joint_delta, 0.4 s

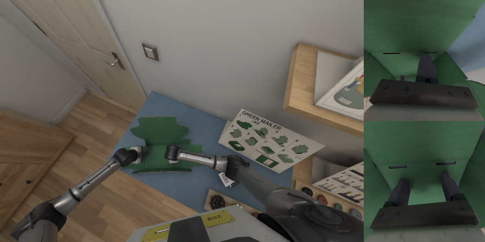R joints 17 10 -68 90 19 -87 -20, 300 26 15, 0 0 -100, -100 6 0, 70. L joints 17 49 -64 102 49 -45 -54, 353 209 35, 14 -39 -91, 97 -15 22, 0. Torso joints 628. Base. Head -12 69. Camera 215 -11 852, 36 -7 -93, -20 -98 0

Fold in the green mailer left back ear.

R495501497483496521497501 L453416522530189399654501 T499 B500500500
